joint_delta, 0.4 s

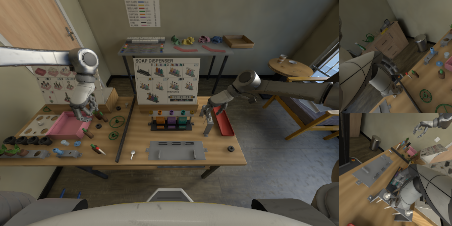R joints 66 72 -85 93 -49 54 97, 541 -247 186, 0 0 -100, -11 99 0, 41, tips 14 22 134, 26 79 135, 7 80 135, -11 43 71. L joints 93 75 -105 95 -63 101 18, 469 368 280, 0 -1 -100, 97 -23 0, 42, tips 14 -21 134, 25 -80 136, 7 -79 135, -11 -44 71. Torso joints 794. Base. Head 0 50. Camera 131 2 688, 64 0 -77, 0 -100 0

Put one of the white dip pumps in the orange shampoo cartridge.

R501500500501499500501501t500500500i500500500m500500500r500501500 L493503498500500494504501t500500499i500500500m500500500r500500500 B500500500 E500500
